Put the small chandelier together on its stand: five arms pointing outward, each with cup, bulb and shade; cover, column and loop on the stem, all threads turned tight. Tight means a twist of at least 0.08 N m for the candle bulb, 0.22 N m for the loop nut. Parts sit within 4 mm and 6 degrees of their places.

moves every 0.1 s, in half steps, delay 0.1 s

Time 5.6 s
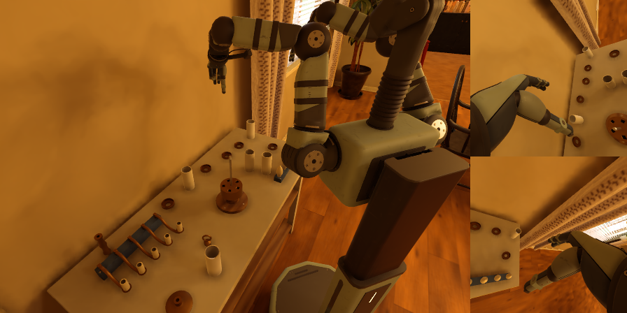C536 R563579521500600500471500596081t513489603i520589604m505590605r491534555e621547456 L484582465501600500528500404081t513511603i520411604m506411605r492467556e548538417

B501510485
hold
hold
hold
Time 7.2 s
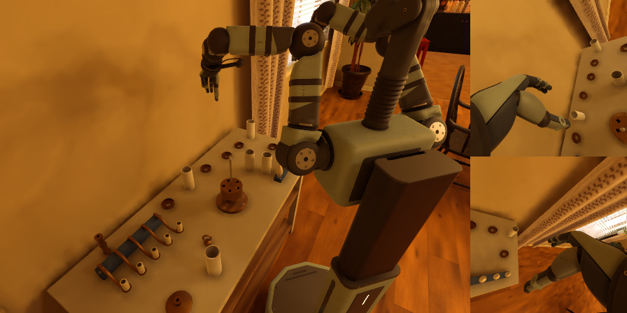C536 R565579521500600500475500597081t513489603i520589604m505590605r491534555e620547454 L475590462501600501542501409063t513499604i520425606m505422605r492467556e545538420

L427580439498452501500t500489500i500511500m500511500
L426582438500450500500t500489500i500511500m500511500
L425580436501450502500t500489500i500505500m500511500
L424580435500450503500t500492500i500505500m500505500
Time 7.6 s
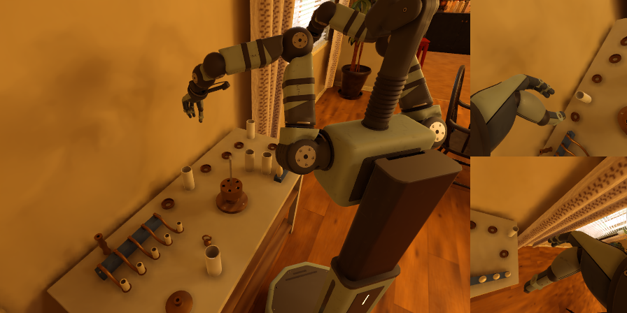C536 R565580521500600500475500597081t513489603i520589604m505590605r491534555e620547454 L459608450501600501571500430036t513486605i520439606m505436605r492467556e539542427

L425582436498450501500t500497500m500504500
L426582438498450501500t500501500i500502500m500501500
L428580437500452503500t500494499i500504499m500505499r500500499
L431580434500452503500t500499500i501500500m500501500
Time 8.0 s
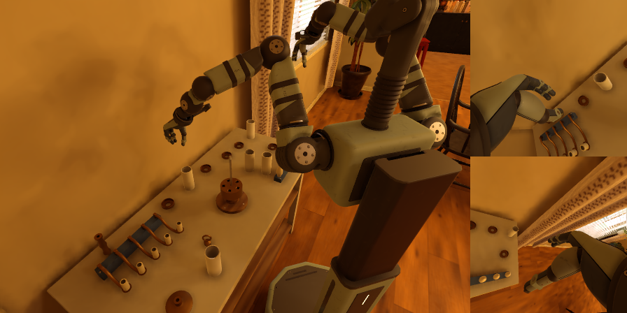C536 R565579521500600500475500597081t513489603i520589604m505590605r491534555e620547454 L442626437501600500592500460028t513482605i520442606m505441605r492467556e526548433

L437580429500450503500t500499500i500499500
L444580425500450503500
L453580417500450500500r500500501
L460582413500450500500
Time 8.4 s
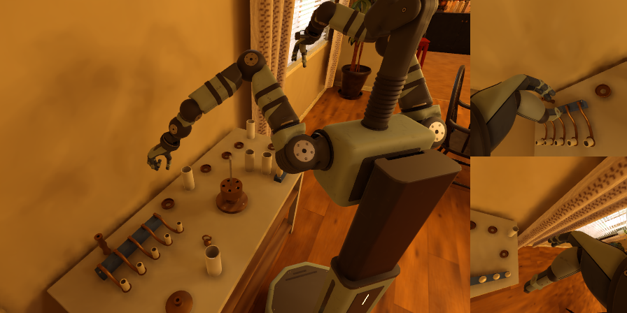C536 R565579521500600500475500597081t513489603i520589604m505590605r491534555e620547454 L428644422500600500600500496025t513479604i520442605m505442605r492467555e511557437

L462580409500452503500
L465580406500452503500
L468580407500450500500
L468580407500450500500e433576477
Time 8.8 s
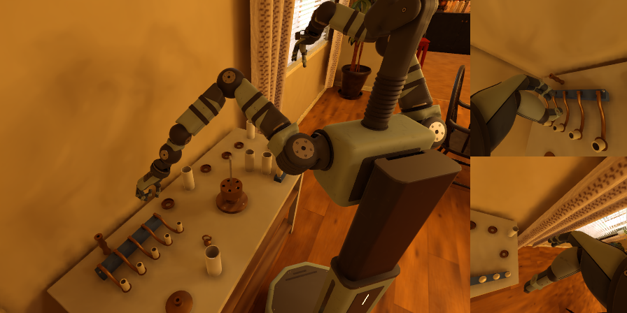C536 R565579521500600500475500597081t513489603i520589604m505590605r491534555e620547454 L420662402500600500595500532025t513480604i520442605m505442605r492467556e495570436

L466580408500450503500e434580469
L465580406500450503500
L466580408498452501500
L467578410500452500500
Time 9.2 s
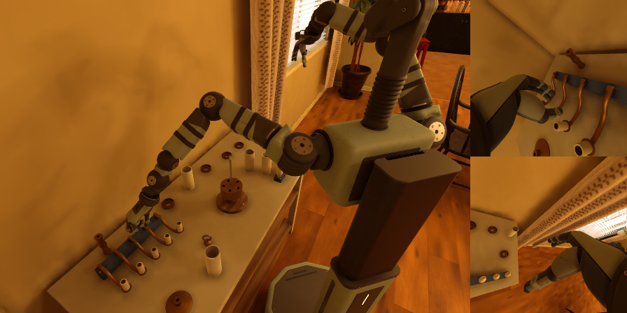C536 R565579521500600500475500597081t513489603i520589604m505590605r491534555e620547454 L412680383500600500577500564025t513480604i520442605m505442605r492467556e481585428

L471566422501458502500
L478554437500466503500
L488536457498478501500
L494520475500486500500
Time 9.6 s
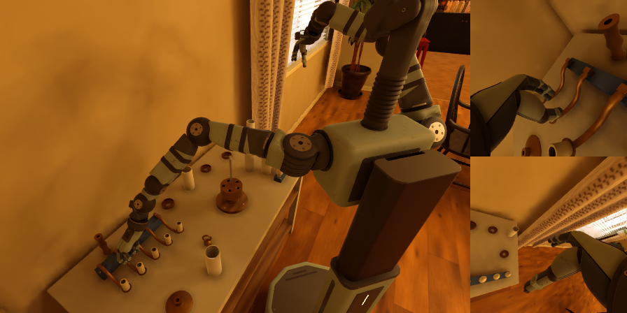C536 R565579521500600500475500597081t513489603i520589604m505590605r491534555e620547454 L406694368500600500555500583025t513480604i520442605m505442605r492467556e471600414

L498508487
L500502493500496500500
L502500496
hold
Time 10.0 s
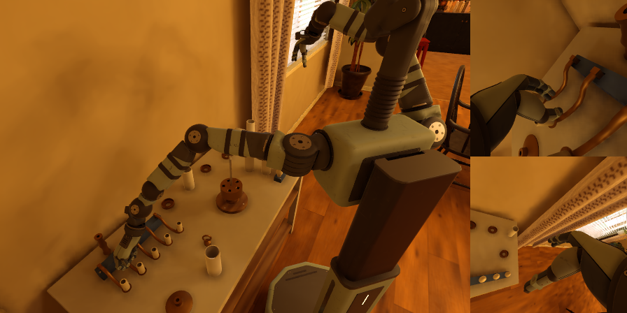C536 R565579521500600500475500597081t513489603i520589604m505590605r491534555e620547454 L405696365501600499551500586025t513480604i520442605m505442605r492467556e470604410

hold
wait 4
L504496499
hold
L503496498
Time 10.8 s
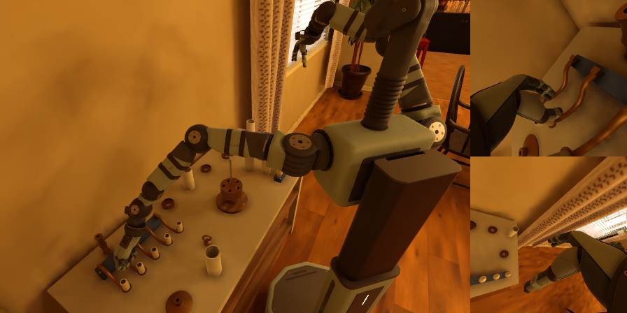C536 R565579521500600500475500597081t513489603i520589604m505590605r491534555e620547454 L405696365501600499551500586025t513480604i520442605m505442605r492467556e470604410

L503496498
hold
hold
L503506500501500502500
L504516502
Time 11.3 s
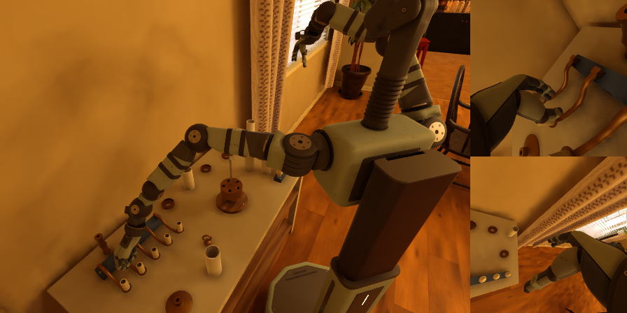C536 R565579521500600500475500597081t513489603i520589604m505590605r491534555e620547454 L405696365501600500551500586025t513480604i520442605m505442605r492467556e470603410

L504532502
L504546505503500500500
L504552502
L504550499
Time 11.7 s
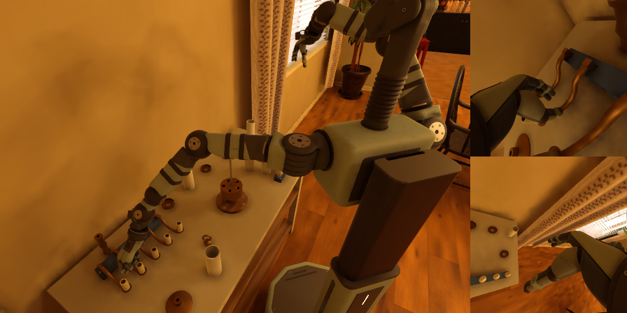C536 R565579521500600500475500597081t513489603i520589604m505590605r491534555e620547454 L405704366500600501551499586025t513480604i520442605m505442605r492467556e470608409

L503536498
L503518498
L503506498
hold
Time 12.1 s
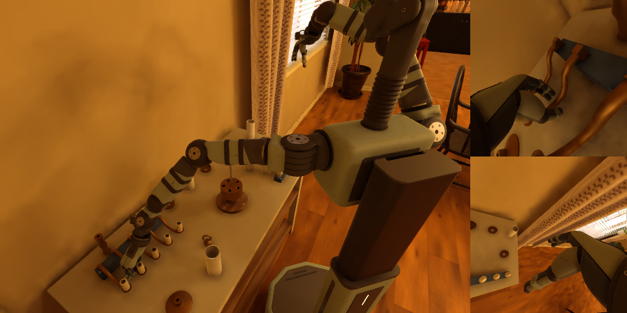C536 R565579521500600500475500597081t513489603i520589604m505590605r491534555e620547454 L405711366500600501551499586025t513480604i520442605m505442605r492467556e470615407

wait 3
L503500500t500497500i500504500m500504500
Lt500495500i500505500m500505500
L504500499t500495500i500505500m500505500
Lt500496500i500505500m500505500
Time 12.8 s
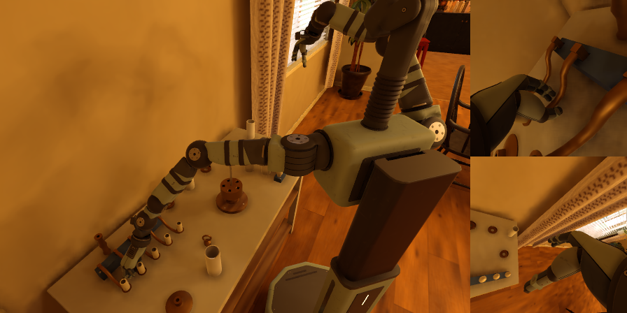C536 R565579521500600500475500597081t513489603i520589604m505590605r491534555e620547454 L405711366500600501551499586020t513477604i520445605m505445605r492467556e470616407

Lt500496500i500505500m500505500
Lt500496500i500506500m500505500
Lt500496500m500504500
L503498500501500502500t500497499i500502499m500502499r500500499
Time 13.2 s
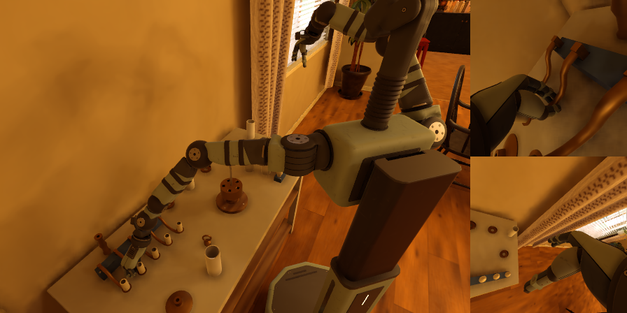C536 R565579521500600500475500597081t513489603i520589604m505590605r491534555e620547454 L405712366500600501551499586010t513473605i520450606m505450606r492467556e470616407

L503498500503500508500t501491497i499504498m500504498r500500498
L504498499507500512500t501485494i499507497m499506496r500500497
L504494499506500511500t501485494m499507496
L503490498505500506500t502485495i499508497m499508497r500500498
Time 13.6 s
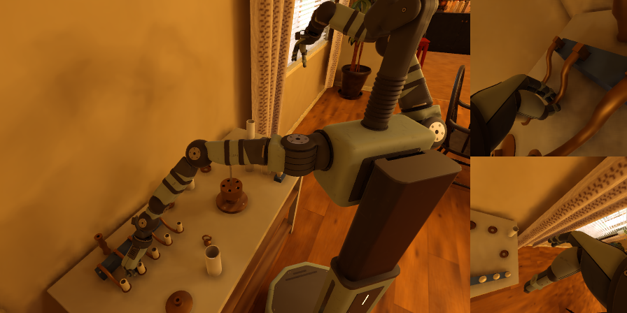C536 R565579521500600500475500597081t513489603i520589604m505590605r491534555e620547454 L406712366495600503551499586008t513471604i520451605m505451605r492466554e470615407

L503484498r500500498
L503478498i498508497r500500498
L504472499r500500498
L503468500
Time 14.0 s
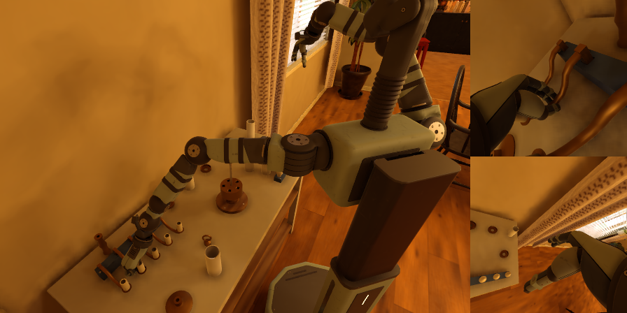C536 R565579521501600500475500597081t513489603i520589604m505590605r491534555e620547454 L405709366493600505551499586007t513472604i520452605m505452605r492466552e469612407

L503466500r500500498
L502466499
L503454500500502503500e506474518
L506438505500506500500r500499498
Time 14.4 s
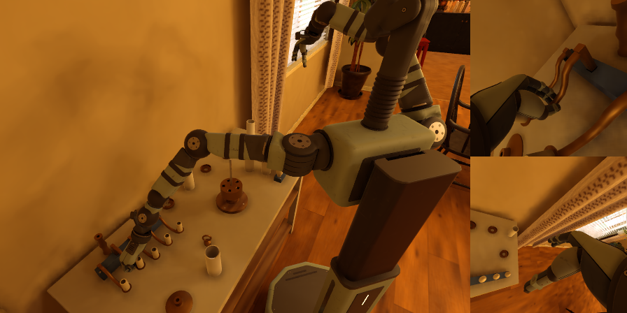C536 R565579521500600500475500597081t513489603i520589604m505590605r491534555e620547454 L406703366493600505551499586007t513472604i520452605m505452605r492466549e469607409

L516424521500520500500
L528420537500534500500
L542424556499554498500
L552434573498570497500r500499499
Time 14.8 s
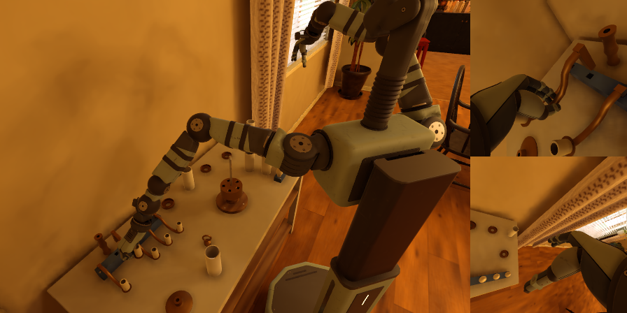C536 R565579521500600500475500597081t513489603i520589604m505590605r491534555e620547454 L408689371493600506563499578007t513472604i520452605m505452605r492465548e473594417

L560442587496584498500
L566452595496590498500
L570464600498594497500
L571474605499594498500
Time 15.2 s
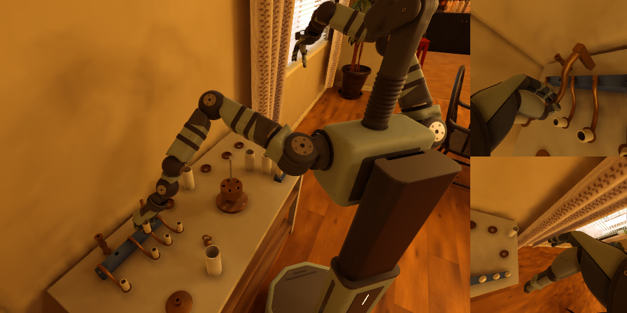C536 R565579521500600500475500597081t513489603i520589604m505590605r491534555e620547454 L420677388498600506595500531007t513472604i520452605m505452605r492464547e482582428

L572486606499596498500
L573498608497596500500
L573510608497596500500
L574518609499596498500t500484494r500499500
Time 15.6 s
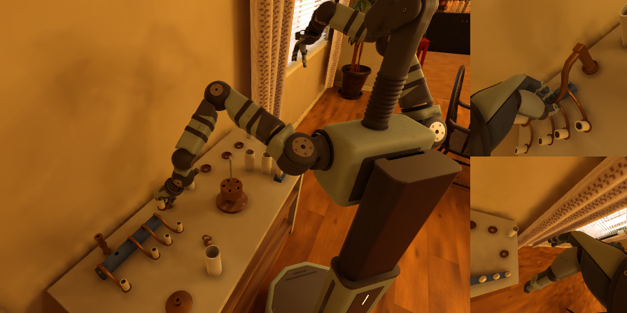C536 R565579521500600500475500597081t513489603i520589604m505590605r491534555e620547454 L435673411501600504593500463007t513472604i520452605m505453605r492464547e486577430

L574524609499596498500e502522516
L573528605499594498500e501518512
L565528591500584500500e499510506
L552522573501568502500e502510509
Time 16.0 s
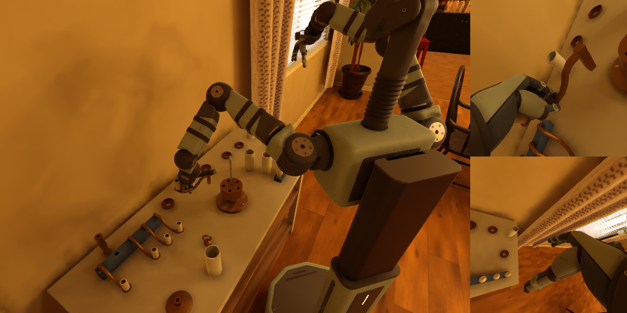C536 R565580521500600500475500597081t513489603i520589604m505590605r491534555e620547454 L450678434502600501548500412007t512472604i520452605m505452605r492464547e486579432

L537514547500546500500
L523506528500526500500
L512502513500514500500
L508500507
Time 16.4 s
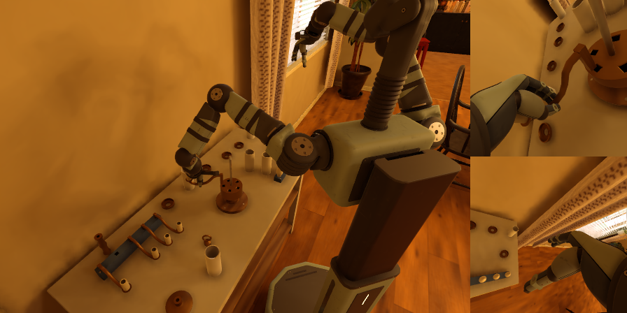C536 R565579521500600500475500597081t513489603i520589604m505590605r491534555e620547454 L458681445501600500513500401007t512472604i520452605m505452605r492463547e487581434

L504498502502504499500
L503498500
hold
hold
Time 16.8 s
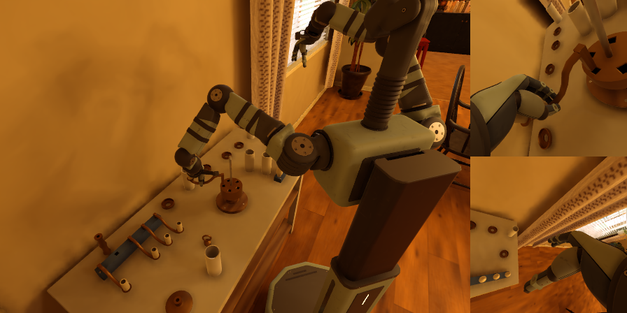C536 R565579521500600500475500597081t513489603i520589604m505590605r491534555e620547454 L459682447502600501509501400007t512472604i520452605m505452605r492463547e487582434

hold
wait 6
L506504501500502503500
L509512506499504506500
L509514506499504506500
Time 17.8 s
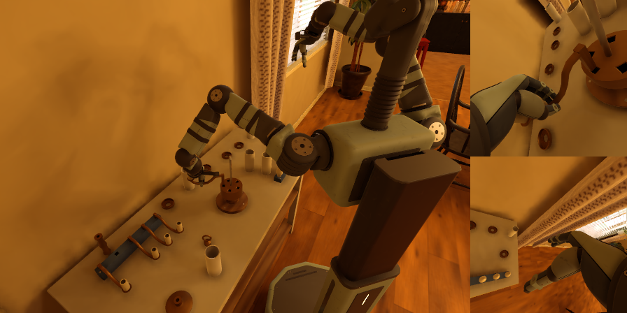C536 R565579521500600500475500597081t513489603i520589604m505590605r491534555e620547454 L459683447500600500508500400007t512472604i520452605m505452605r492463547e487582435

L507510502500504503500
L506508501
L504506499
L503504498
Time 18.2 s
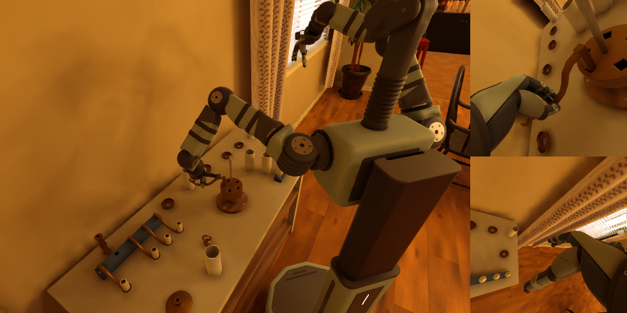C536 R565579521500600500475500597081t513489603i520589604m505590605r491534555e620547454 L460686448499600500506500400007t512471604i520452605m505452605r492463547e487584436

L500504497
L499502498
L499500498
L502500499
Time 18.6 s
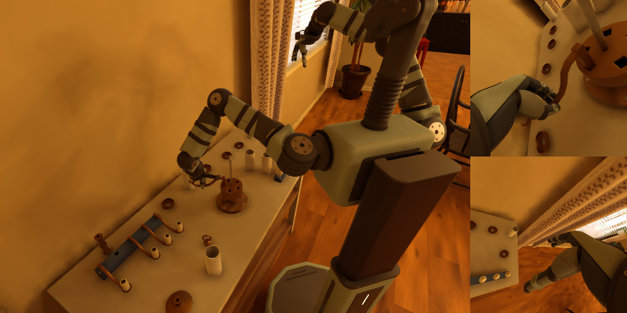C536 R565579521500600500475500597081t513489603i520589604m505590605r491534555e620547454 L459687448499600500506500400007t512471604i520452605m505452605r492463547e487586436

L503502500
L504500499
L506500498
L506500498
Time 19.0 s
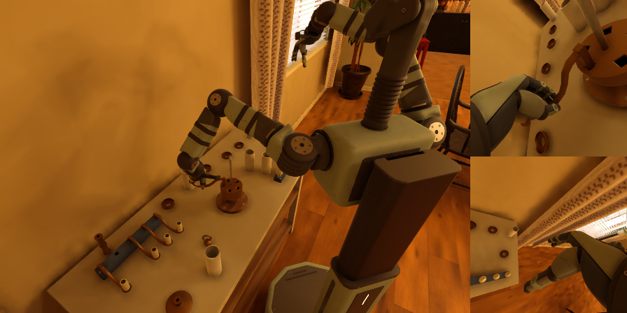C536 R565579521500600500475500597081t513489603i520589604m505590605r491534555e620547454 L460688448498600500506500400007t512471604i520452605m505452605r492463547e486586436

L505502496
L503502498
hold
L504500499
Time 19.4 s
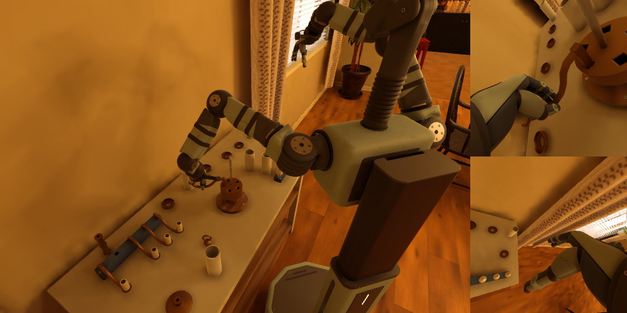C536 R565579521500600500475500597081t513489603i520589604m505590605r491534555e620547454 L459688448499600500506500400007t512471604i520452605m505452606r492463547e486587436

Lt502485495m500507496
hold
L503498498
hold
hold
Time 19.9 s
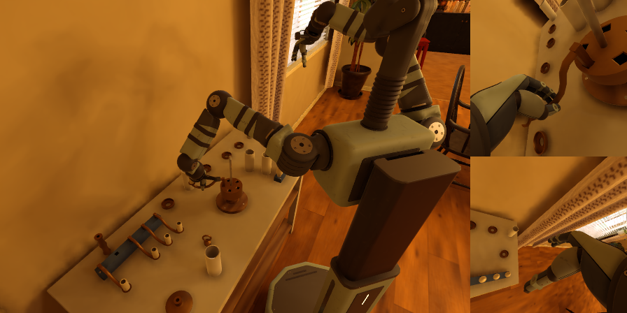C536 R565579521500600500475500597081t513489603i520589604m505590605r491534555e620547454 L459689448499600500506500400007t513472604i520452605m505452605r492463547e486587436

L504498499t501488496i499506498m500505497
Lt500496499i500502499m500502499
L504496499t500501500i500499500m500499500
hold
Li500499500m500499500
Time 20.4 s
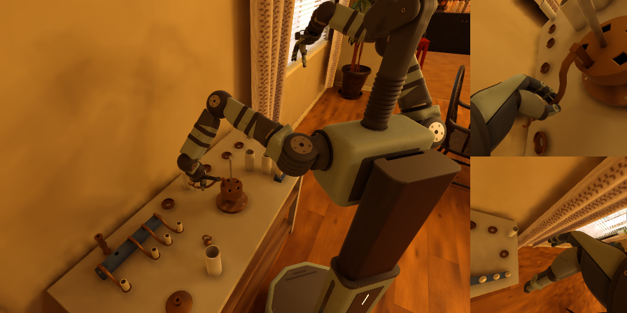C536 R565579521500600500475500597081t513489603i520589604m505590605r491534555e620547454 L460689448499600500506500400010t512473605i520450605m505451605r492463547e486587436

Lt500501500i500498500m500497500r500501501
Lt500505500i500494500m500493500r500501504
Lt500507500i500492500m500492500r500501504
Lr500501505
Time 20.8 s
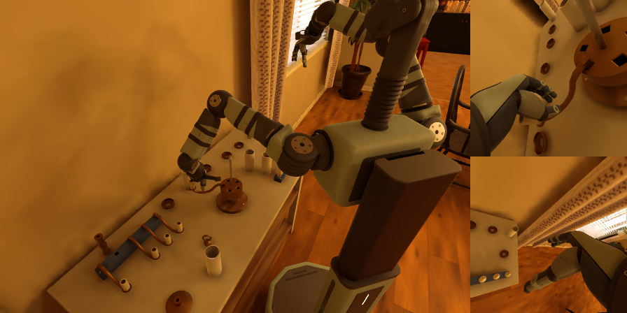C536 R565579521500600500475500597081t513489603i520589604m505590605r491534555e620547454 L460689448499600500506500400017t512476604i520447605m505446605r492465549e486587436

Lr500501504
Lr500501504
hold
L502496499
L502486499
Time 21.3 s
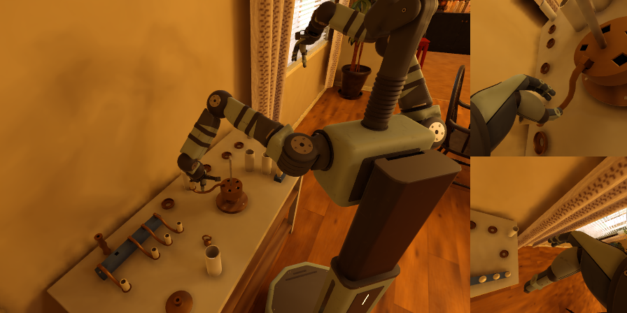C536 R565579521500600500475500597081t513489603i520589604m505590605r491534555e620547454 L460689448499600500506500400025t512480604i520442605m505442605r492466555e486587436

L502472499
L504446499
L508428497
L526432495e528438494
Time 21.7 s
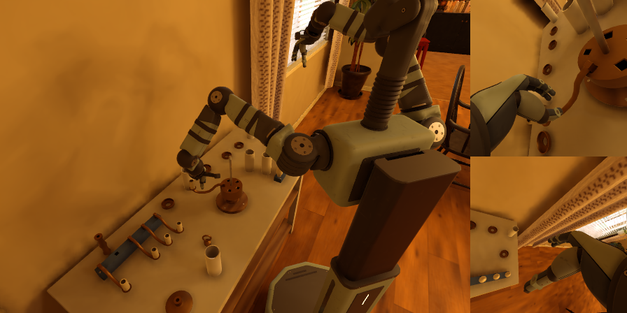C536 R565579521500600500475500597081t513489603i520589604m505590605r491534555e620547454 L460683448499600500506500400025t512480604i520442605m505442605r492466555e488583436

L548452491e528444494
L570474487499500498500
L583494488
L574506489500500497500
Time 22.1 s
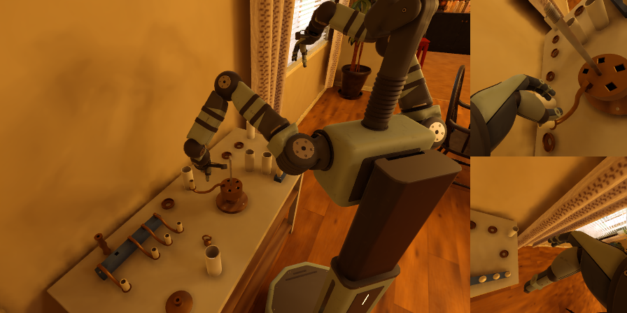C536 R565579521500600500475500597081t513489603i520589604m505590605r491534555e620547454 L469673446499600500506500400025t512480604i520442605m505442605r492466555e494571435

L556514491
L530522493
L512526496
L503528498
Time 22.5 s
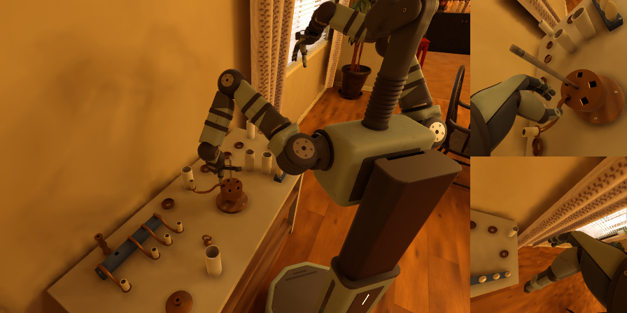C536 R565579521500600500475500597081t513489603i520589604m505590605r491534555e620547454 L480676445500600500506500400025t512480604i520442605m505442605r492466555e495572437

L503526498
L503524498
L502520499
L503514498
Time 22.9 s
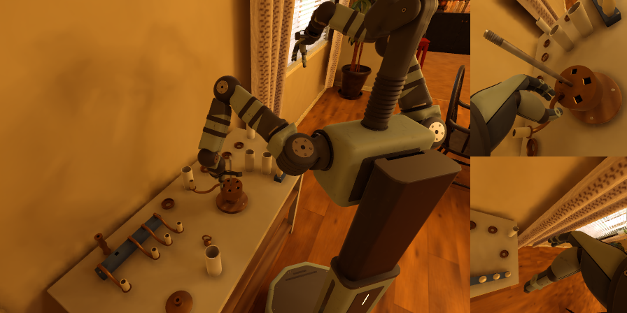C536 R565579521500600500475500597081t513489603i520589604m505590605r491534555e620547454 L481681445500600500506500400025t512480604i520442605m505442605r492466555e492577437

L502506499
hold
hold
hold
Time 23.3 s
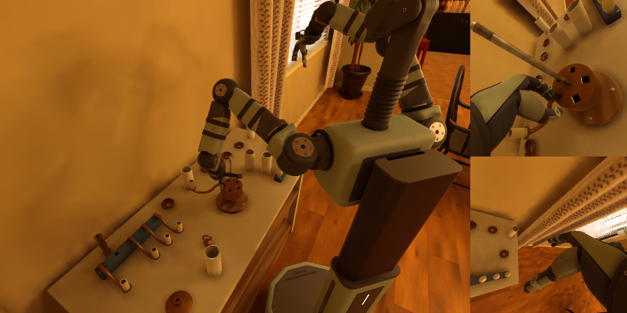C536 R565579521500600500475500597081t513489603i520589604m505590605r491534555e620547454 L481683445500600501506501400025t512480604i520443605m505442605r492466555e491578437

hold
Li501498501
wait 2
Lt500503500i500493501m500496500
L503500498t500507500i500489500m500493500
L503498498t500510500i500484500m500490500
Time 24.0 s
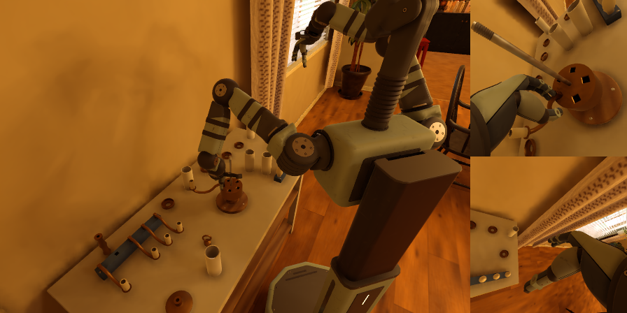C536 R565579521500600500475500597081t513489603i520589604m505590605r491534555e620547454 L480683445500600501506501400028t512481604i520442605m505440605r492466555e491578437

L502496499t500511500i500480499m500489500
L502490499t500511500i500483499m500489500
L499480498t500511500i500492500m500489500
L486472498t501509500m500491500
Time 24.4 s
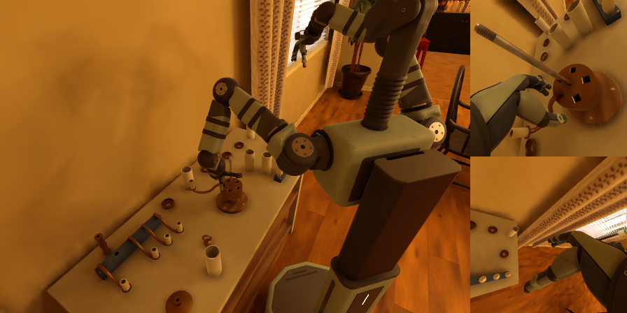C536 R565580521501600500475500597081t513489603i520589604m505590605r491534555e620547454 L480682445500600500506500400059t512494604i520419605m505426605r492466555e492577437

L468470497500498500500
L444472499500494500500t500503500
L422476499500494500500
L402484499500494500500
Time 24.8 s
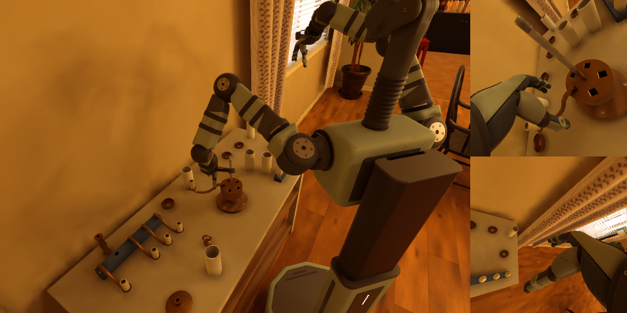C536 R565579521500600500475500597081t513489603i520589604m505590605r491534555e620547454 L471676445500600500509500400070t513502604i520419605m505419605r492466555e492573435

L387494499500492500500
L386506498501490502500e457540472
L390516500501490502500e454548469
L397532499501492502500
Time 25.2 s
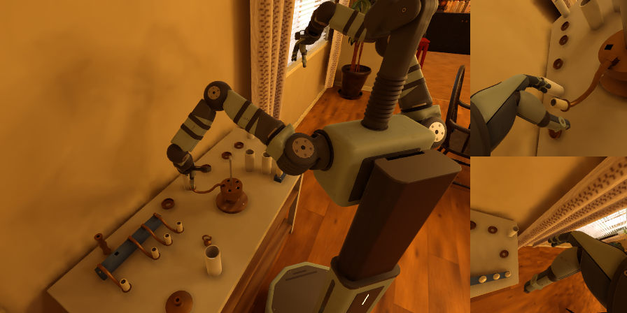C536 R565579521500600500475500597081t513489603i520589604m505590605r491534555e620547454 L447676445501600500514500401070t512502604i520419605m505419605r492466555e485577429

L404548499501492502500
L414564499500492503500
L421574501500492503500
L434568499501492502500
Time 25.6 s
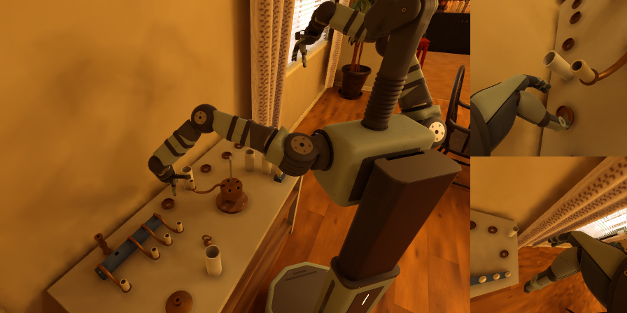C536 R565579521500600500475500597081t513489603i520589604m505590605r491534555e620547454 L427688445501600500520499402070t512502604i520419605m505419605r492466555e475592420

L449556498501494502500
L466536498501496502500
L479520498
L493506500501498502500
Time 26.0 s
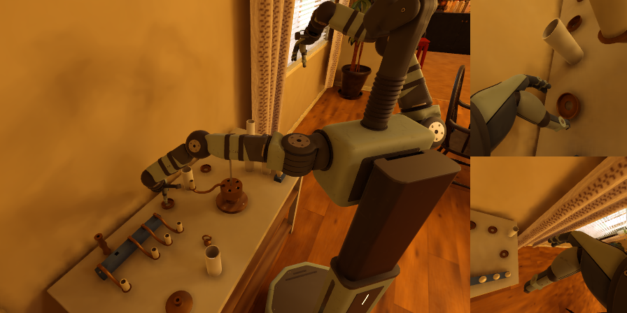C536 R565579521500600500475500597081t513489603i520589604m505590605r491534555e620547454 L416699445501600500524500403070t512502604i520419605m505419605r492466555e470609411

L500502500
L503500500
hold
hold
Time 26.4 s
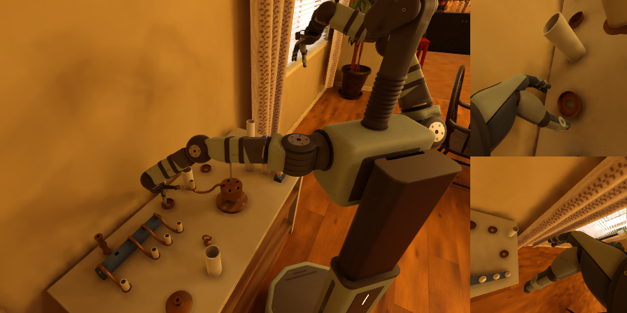C536 R565579521500600500475500597081t513489603i520589604m505590605r491534555e620547454 L415700445500600500525500403070t512502604i520419605m505419605r492466555e470613409

hold
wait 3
L507496500
hold
hold
